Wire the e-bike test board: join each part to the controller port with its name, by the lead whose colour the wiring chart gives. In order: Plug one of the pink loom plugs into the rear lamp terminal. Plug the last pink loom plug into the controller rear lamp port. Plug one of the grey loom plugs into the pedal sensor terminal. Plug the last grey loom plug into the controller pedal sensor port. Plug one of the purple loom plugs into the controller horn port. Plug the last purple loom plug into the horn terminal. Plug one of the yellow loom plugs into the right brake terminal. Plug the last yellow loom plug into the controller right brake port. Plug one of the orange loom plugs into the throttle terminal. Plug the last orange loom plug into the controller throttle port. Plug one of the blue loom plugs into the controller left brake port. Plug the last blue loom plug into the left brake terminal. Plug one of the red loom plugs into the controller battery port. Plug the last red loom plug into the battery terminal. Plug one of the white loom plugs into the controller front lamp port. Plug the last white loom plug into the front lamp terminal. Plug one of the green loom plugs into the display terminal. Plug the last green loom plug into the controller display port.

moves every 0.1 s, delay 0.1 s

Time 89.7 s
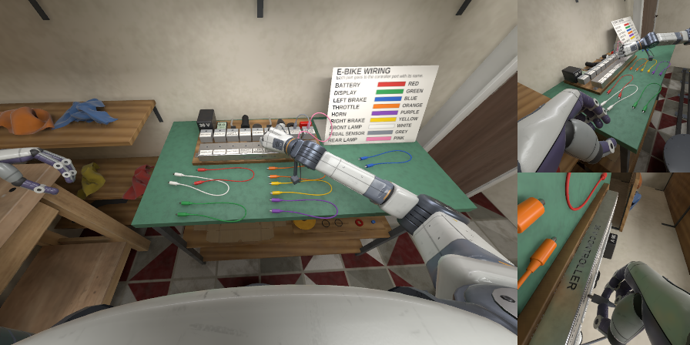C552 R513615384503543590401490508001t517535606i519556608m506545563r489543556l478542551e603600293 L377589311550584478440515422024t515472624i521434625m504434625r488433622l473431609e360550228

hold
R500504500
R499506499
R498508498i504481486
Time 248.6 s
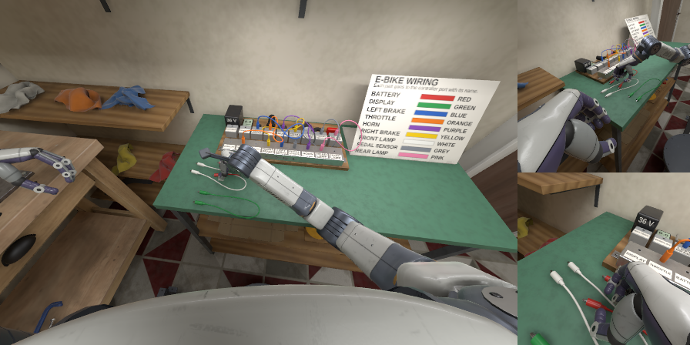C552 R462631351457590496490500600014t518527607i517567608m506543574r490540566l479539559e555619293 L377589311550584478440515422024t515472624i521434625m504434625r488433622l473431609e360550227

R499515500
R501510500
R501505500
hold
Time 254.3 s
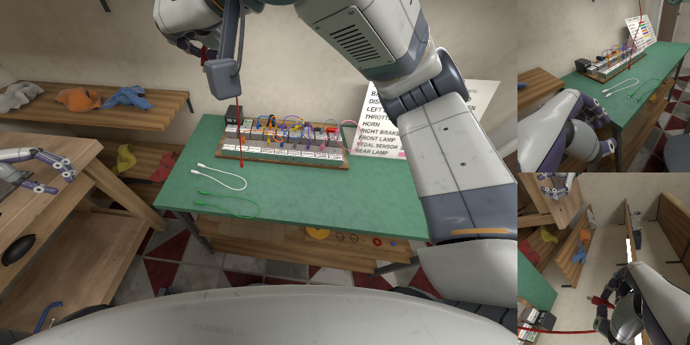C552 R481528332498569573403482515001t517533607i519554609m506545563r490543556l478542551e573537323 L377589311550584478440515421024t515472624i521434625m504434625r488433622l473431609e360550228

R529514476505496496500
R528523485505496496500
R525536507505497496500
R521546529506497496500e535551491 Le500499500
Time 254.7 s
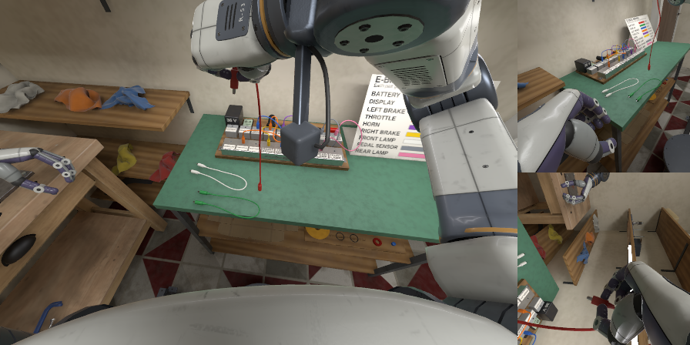C552 R493534324498562578401486508001t517533607i519554609m506545563r490543556l478542551e585543321 L377589311550584478440515421024t515472624i521434625m504434625r488433622l473431609e360550228

R513555546506499496500e530559488
R506560552506501496500e523556486
R501564552506504496500e516550486
R499564549506505496500
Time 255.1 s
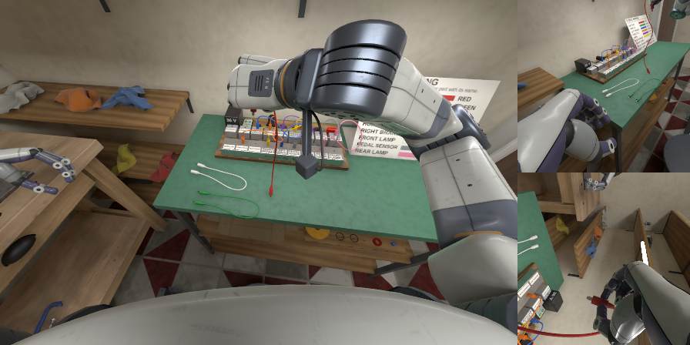C552 R497555341500556583401491507001t517533607i519554609m506545563r490543556l478542551e594565316 L377589311550584478440515421024t515472624i521434625m504434625r488433622l473431609e360550227

R498564548506506495500
R498563547506507495500
R498564546505508496500
R498563543505508497500
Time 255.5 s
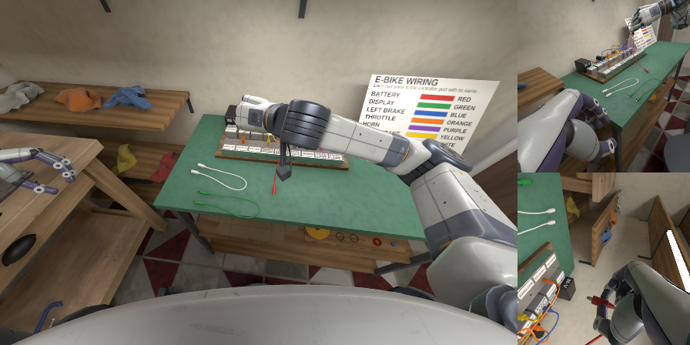C552 R498579359511550586401496515001t517533607i519554609m506545563r490543556l478542551e594579312 L377589311550584478440515421024t515472624i521434625m504434625r488433622l473431609e360550227

R498561541504507497500
R499558539504506497500
R499550533502505498500e488520495
R499541526e490514497
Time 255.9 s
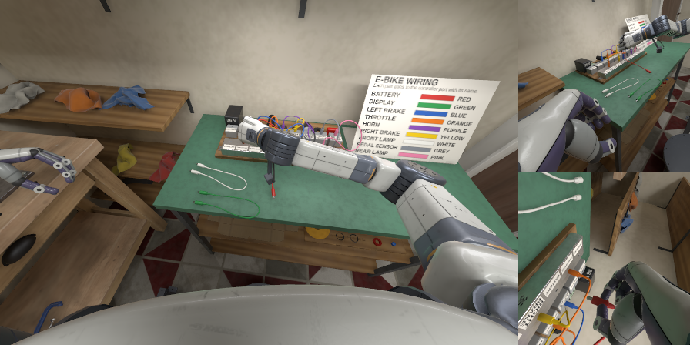C552 R498602375521545587403500524001t517533607i519554609m506545563r490543556l478542551e590590309 L377589311550584478440515422024t515472624i521434625m504434625r488433622l473431609e360550227

R499526517501502500500
R500516510
R500507505
hold
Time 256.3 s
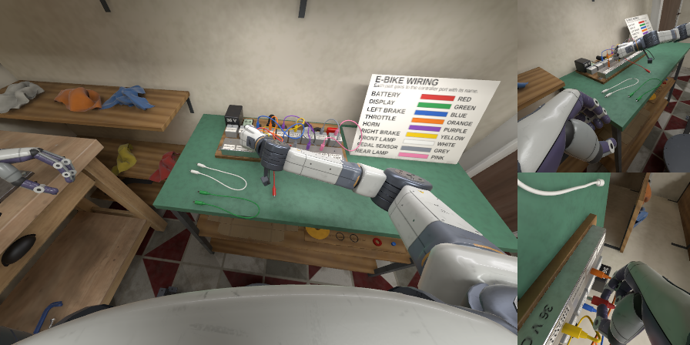C552 R498612381524544587403500526001t517533607i519554609m506545563r490543556l478542551e588593308 L377589311550584478440515422024t515472624i521434625m504434625r488433622l473431609e360550227

hold
hold
hold
hold
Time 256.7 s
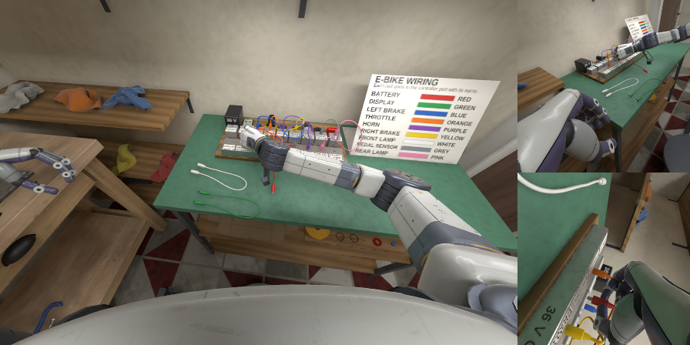C552 R497612381523544587403500526001t517533607i519554610m506545563r490543556l478542551e588593308 L377589311550584478440515422024t515472624i521434625m504434625r488433622l473431609e360550227

hold
R499501503
R499502507
R498502509
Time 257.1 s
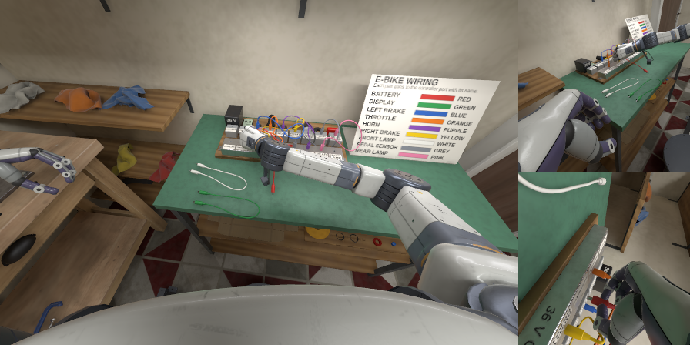C552 R497612382523544587403500526001t517533607i519554609m506545563r490543556l478542551e587593309 L377589311550584478440515422024t515472624i521434625m504434625r488433622l473431609e360550228

R498501508
R499501505
hold
hold
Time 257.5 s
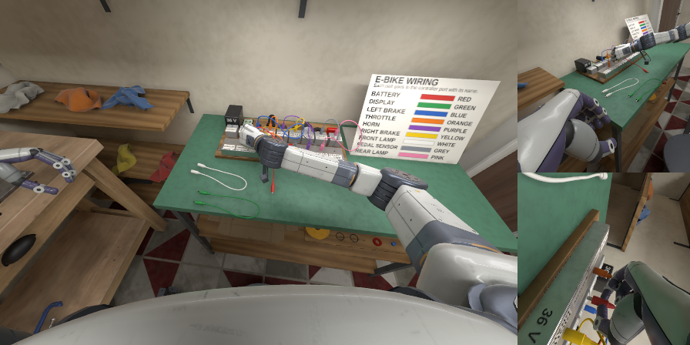C552 R497613385523544587403500526001t517533607i519554610m506545563r490543556l478542551e586593309 L377589311550584478440515422024t515472624i521434625m504434625r488433622l473431609e360550227

R500500500
hold
hold
R502501499502500506500
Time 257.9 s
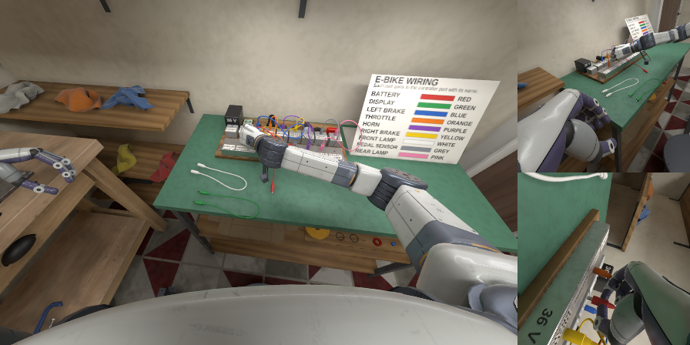C552 R497613385523544587403500526001t517533607i519554609m506545563r490543556l478542551e586593309 L377589311550584478440515421024t515472624i521434625m504434625r488433622l473431609e360550227

R503503499503499511500
R504505499503499510500
R502503500
R500504500
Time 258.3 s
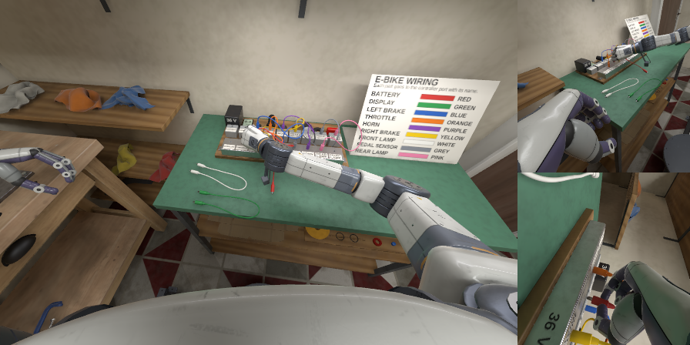C552 R497614384518543588404489525001t517533607i519554610m506545563r490543556l478542551e588597305 L377589311550584478440515421024t515472624i521434625m504434625r488433622l473431609e360550227

R499504500
R499504499
R500504499
hold
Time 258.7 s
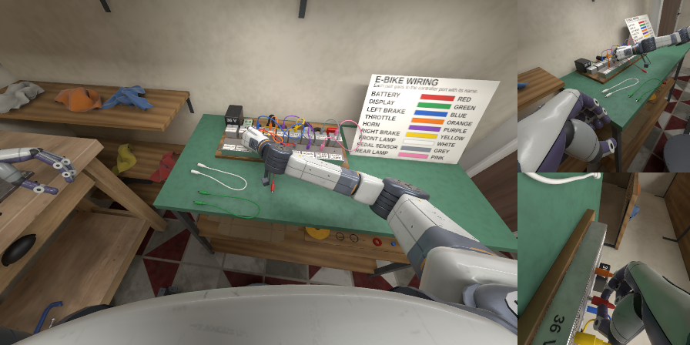C552 R497615384518543589404488525001t517534607i519554609m506545563r490543556l478542551e588598305 L377589311550584478440515422024t515472624i521434625m504434625r488433622l473431609e360550228

hold
hold
R499504500t503521486
R499506500
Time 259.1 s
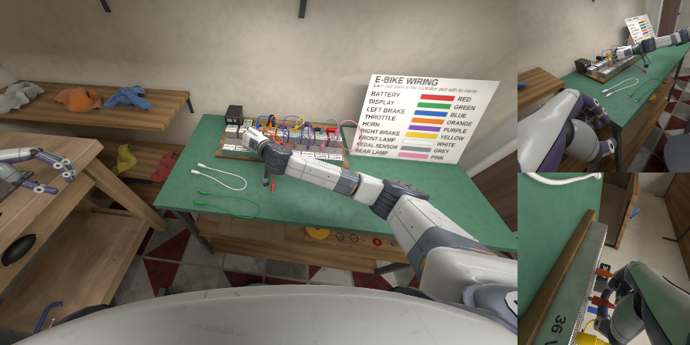C552 R497615384518543589404488525001t517534607i519554610m506545563r490543556l478542551e588598305 L377589311550584478440515422024t515472624i521434625m504434625r488433622l473431609e360550228

R498508500
R499509500
R499509500
R500509500
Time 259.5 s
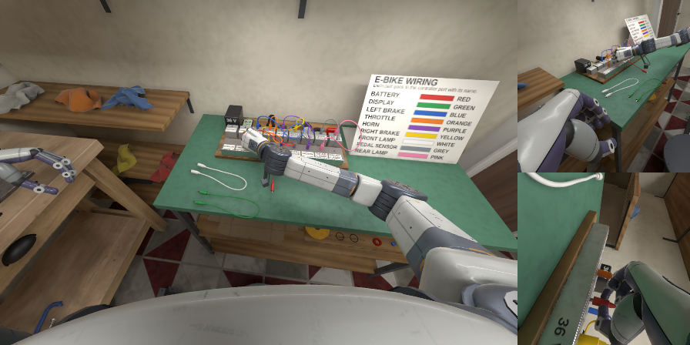C552 R497616384518542589404488525001t515534607i519554610m506545563r490543556l478542551e588599305 L377589311550584478440515422024t515472624i521434625m504434625r488433622l473431609e360550228

R500510500499501500500
hold
R501511501
R501511501
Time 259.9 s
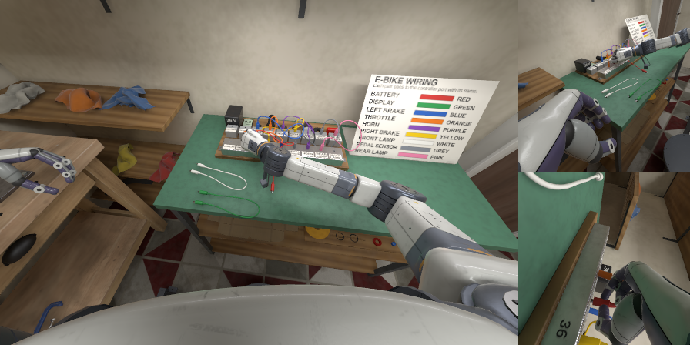C552 R497617384518542589404488525001t514534607i519554610m506545563r490543556l478542551e587600305 L377589311550584478440515422024t515472624i521434625m504434625r488433622l473431609e360550228

Rt507520486
R501509501
R501509500
R501510500
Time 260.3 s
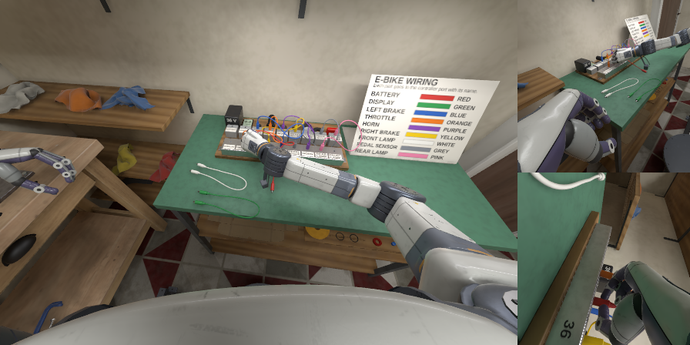C552 R497618384518543589404488525001t515534607i519554610m506545563r490543556l478542551e587600304 L377589311550584478440515422024t515472624i521434625m504434625r488433622l473431609e360550228

R501511500
hold
R501512500
hold
Rt505520487i505477482
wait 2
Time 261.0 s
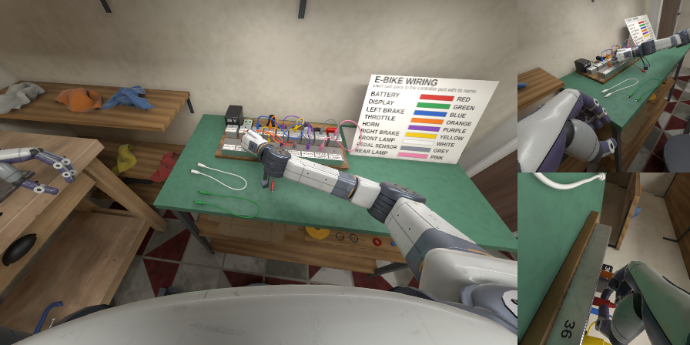C552 R497618385518542589404488525001t515534607i519555610m506545563r490543556l478542551e587600304 L377589311550584478440515422024t515472624i521434625m504434625r488433622l473431609e360550228

R501509501
R501506501
R501504500
R501501500
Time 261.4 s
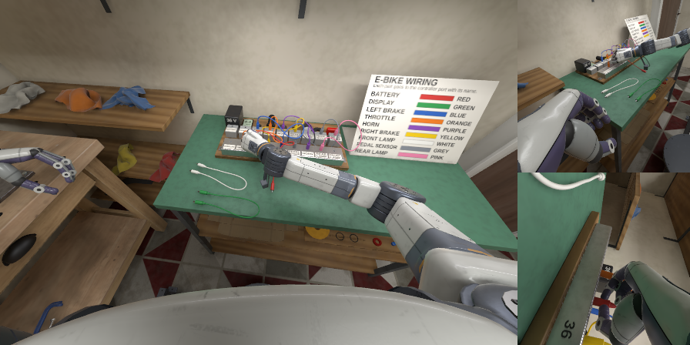C552 R497618384518543588404488526001t514534607i519555610m506545563r490543556l478542551e587600304 L377589311550584478440515422024t515472624i521434625m504434625r488433622l473431609e360550228

R501499500
R501497500
R501497500
hold
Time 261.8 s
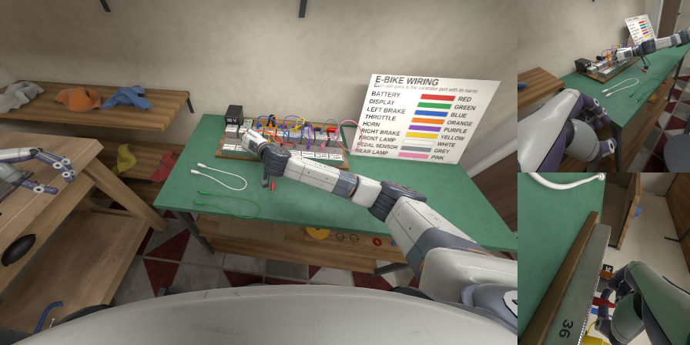C552 R497617384518543588404489526001t516534607i519554610m506545563r490543556l478542551e588599304 L377589311550584478440515421024t515472624i521434625m504434625r488433622l473431609e360550227

hold
hold
Rt501511494i502487492
Rt499500500i500499500
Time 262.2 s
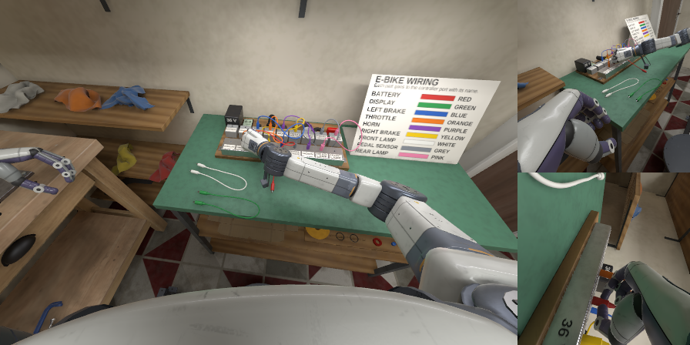C552 R497617384519543588404489526001t517534607i519554610m506545563r490543556l478542551e588599304 L377589311550584478440515421024t515472624i521434625m504434625r488433622l473431609e360550227

Rt500498500i500502500
Rt499496500i499504500
Rt499490499i498512498m500499503r500499502l500499501
Rt500490500i498513497m500499506r500500504l501497503
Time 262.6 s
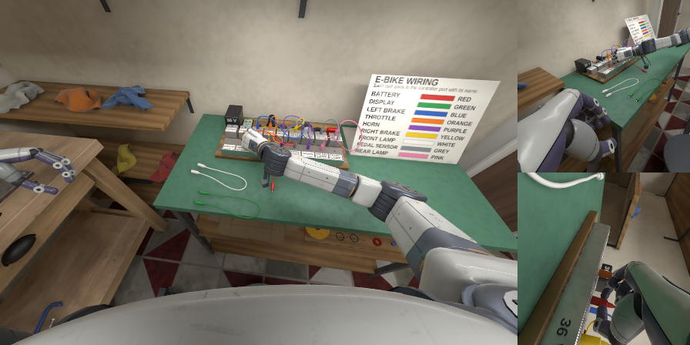C552 R497616384519543588404488526007t516530608i519558610m506545563r490543556l478542551e588599304 L377589311550584478440515422024t515472624i521434625m504434625r488433622l473431609e360550227

Rt501498499i499508498m500500506r500499504l501498505
Rt502503499i500501499m500500506r500497505l500499503
R499498495t501504499m500500505r500497504l500500502
R497495486499500500500i500498500m500500504r500499504l500500502
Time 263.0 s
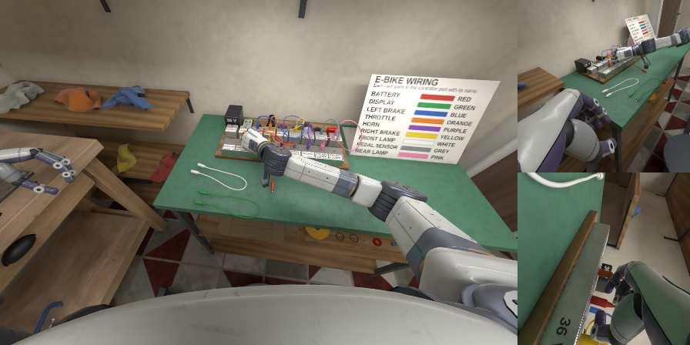C552 R497617384519543588404488526015t517526607i517568608m506544571r490540562l478539555e588599304 L377589311550584478440515421024t515472624i521434625m504434625r488433622l473431609e360550227

R495487478495502501500i500499500r500501503
R494476474488505502500r500500502l501500502
R495470475482508504500m500500501
R498474478477509505500r500500501l500500502
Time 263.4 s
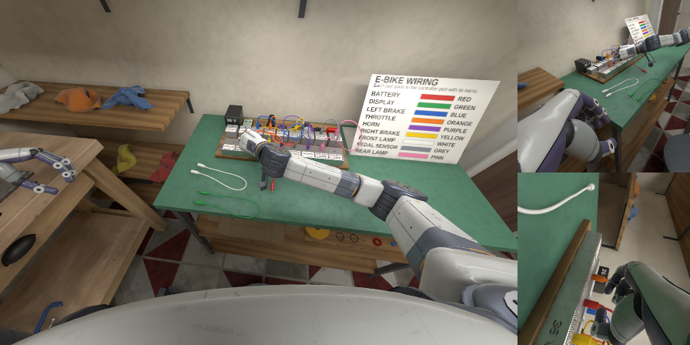C552 R496610376521552583405489531013t517528606i517567608m506544574r490540565l479539558e586597307 L377589311550584478440515422024t515472624i521434625m504434625r488433622l473431609e360550228

R501482481474509507500
R503486481473507508500l500500501e493486511
R505490483473506509500e498488508
R506492484473504510500
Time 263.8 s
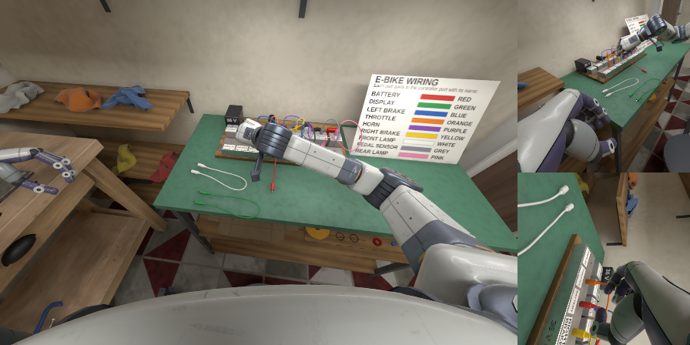C552 R496605367522578558410494543013t517527606i517567608m506544574r490540566l478539559e584592311 L377589311550584478440515422024t515472624i521434625m504434625r488433622l473431609e360550227

R506496485473502510500
R507498485474499511500
R509500485474496511500
R511503484474493511500
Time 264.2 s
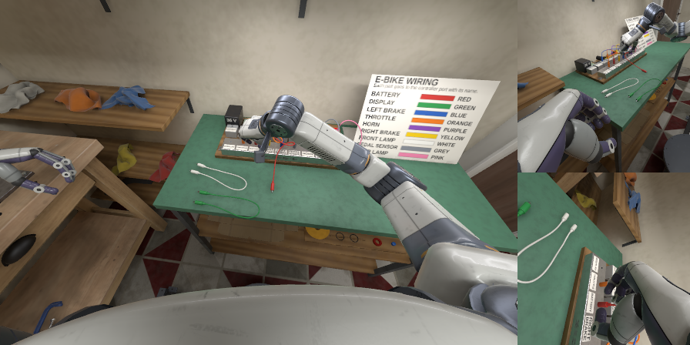C552 R498604360511596527411497546013t517527606i517567608m506544574r490540566l479539559e586591310 L377589311550584478440515421024t515472624i521434625m504434625r488433622l473431609e360550227

R513506484475491510500
R516511485475489509500
R521517485475487508500
R524524485476486507500
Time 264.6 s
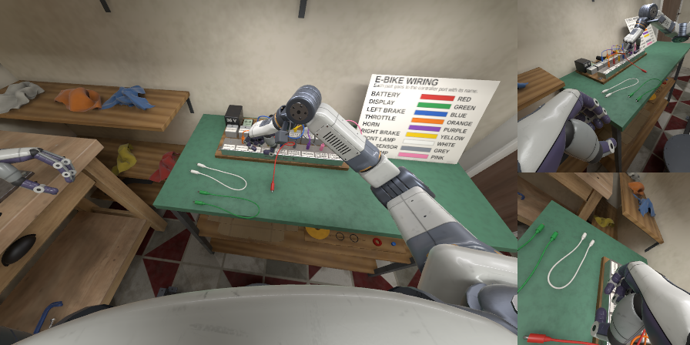C552 R503607352498600494406500535013t517527606i517567608m506544574r490540566l479539559e590593307 L377589311550584478440515421024t515472624i521434625m504434625r488433622l473431609e360550227

R524530486478486506500
R521536488480487505500
R515537491483489504500
R510534495488492502500
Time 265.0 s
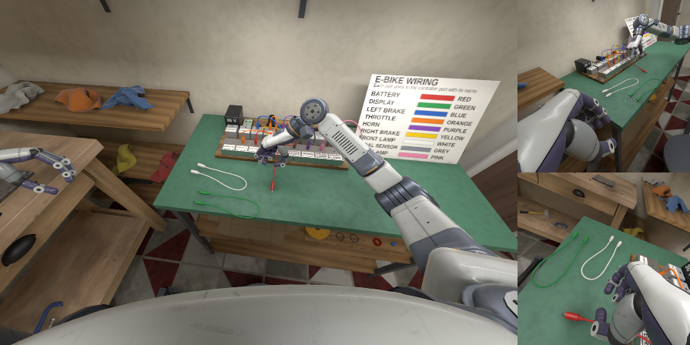C552 R512618346494594465402500518013t517527606i517567608m506544574r490540566l479539559e591598303 L377589311550584478440515421024t515472624i521434625m504434625r488433622l473431609e360550227

R505524497493495501500
R502513499
hold
R500500500
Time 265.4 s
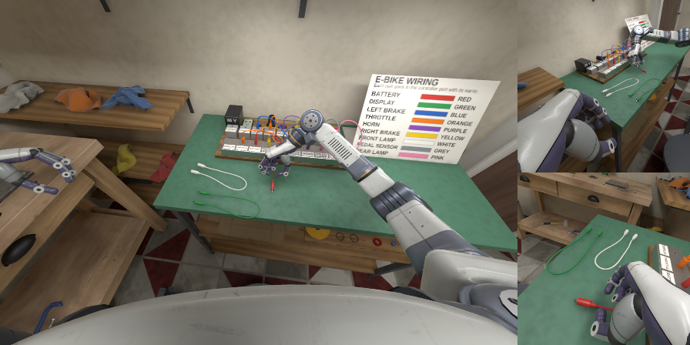C552 R514626345494590457401499512013t517527606i517567608m506544574r490540566l479539559e590600303 L377589311550584478440515421024t515472624i521434625m504434625r488433622l473431609e360550227

hold
hold
R500500498502500499500
R499501496505500499500
R499502493508500499500
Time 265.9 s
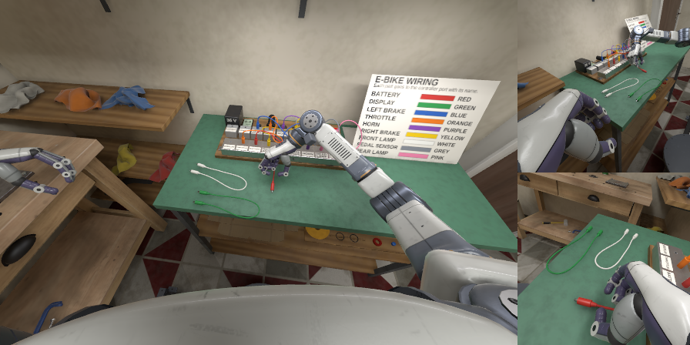C552 R514626344495591458401500512013t517527606i517567608m506544574r490540566l479539559e590600302 L377589311550584478440515421024t515472624i521434625m504434625r488433622l473431609e360550227

R499502492510500499500
R499502490512500498500
R498503490512500498500
R498505490512500498500
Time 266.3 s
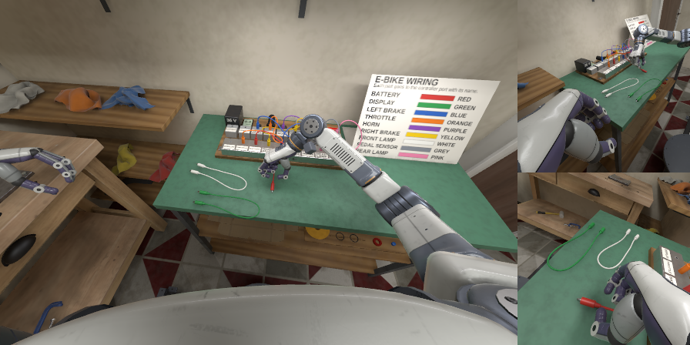C552 R514627342497596471401500512013t517527606i517567608m506544574r490540566l479539559e595601298 L377589311550584478440515421024t515472624i521434625m504434625r488433622l473431609e360550227

R498507491511499499500
R500512494508499499500
R500515497504500500500
R500514499
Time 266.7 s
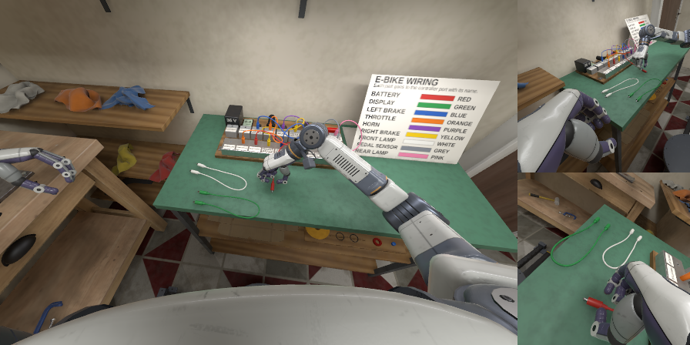C552 R513631339499599484401501511013t517527606i517567608m506544574r490540566l479539559e597603295 L377589311550584478440515421024t515472624i521434625m504434625r488433622l473431609e360550228

R500510500
hold
R500503500
hold
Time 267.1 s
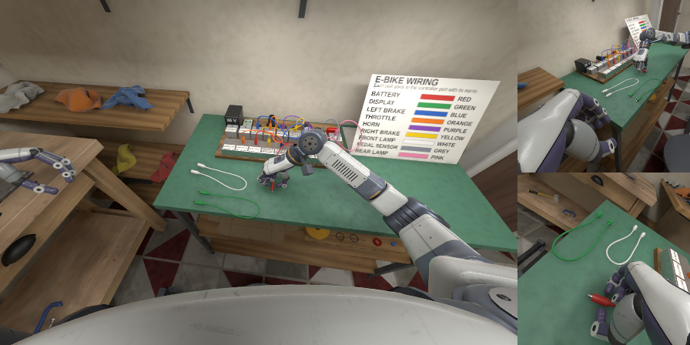C552 R513634339498599484401500511013t517527606i517567608m506544574r490540566l479539559e597604294 L377589311550584478440515421024t515472624i521434625m504434625r488433622l473431609e360550227

hold
hold
Rt500505500i500495500
hold
Ri501495500
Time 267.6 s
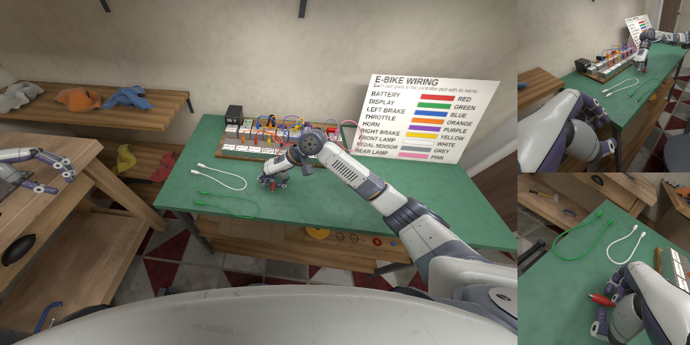C552 R513635339498599484401500511009t517530606i518564608m506544574r490540566l479539559e597604294 L377589311550584478440515421024t515472624i521434625m504434625r488433622l473431609e360550227

Ri501495500
Rt500501500i501495500
Rt500502500i500495500
Rt500503500i500499500
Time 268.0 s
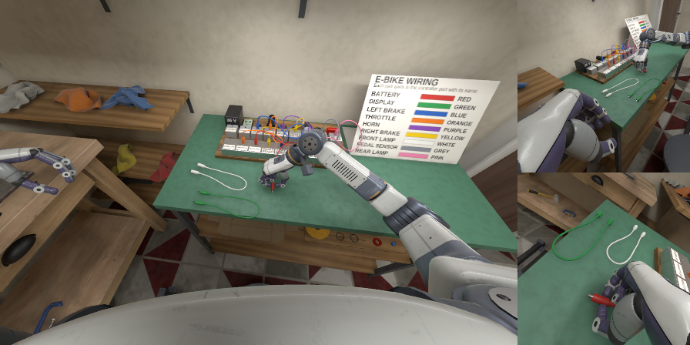C552 R513635339498599484401500511004t517533607i519558608m506544574r490540566l479539559e597604294 L377589311550584478440515421024t515472624i521434625m504434625r488433622l473431609e360550227

Rt501505497i501494496m500500499r500500499l500500499
Rt502512493i503487492m500500497r500500497l501500497
Rt503518489i504482488
Rt502518489i504482488m500500497r500500497l501501497
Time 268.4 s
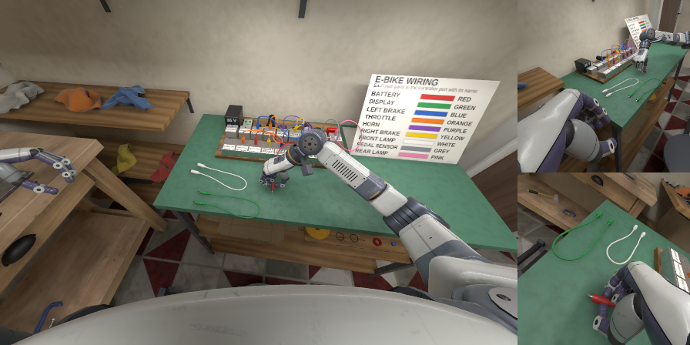C552 R513634339498599484401500511000t518535605i519557607m506544572r490540564l479539557e597604294 L377589311550584478440515422024t515472624i521434625m504434625r488433622l473431609e360550227

Ri504482489m500500497r500500497
Rt502518489m500500497r500500497l500500498
Ri504482488m500500497r500500497l500500498
hold
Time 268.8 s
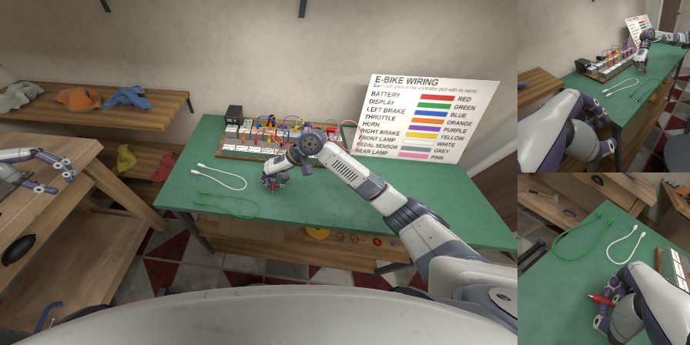C552 R513635339498599484401500511000t518535606i519556608m506544568r490540561l479540555e597604294 L377589311550584478440515422024t515472624i521434625m504434625r488433622l473431609e360550227

R500498500m500500497r500501497l500501498
R500491500
R499481501501500500500m500500497l500501498
R495468503505500499500m500501498r499501498
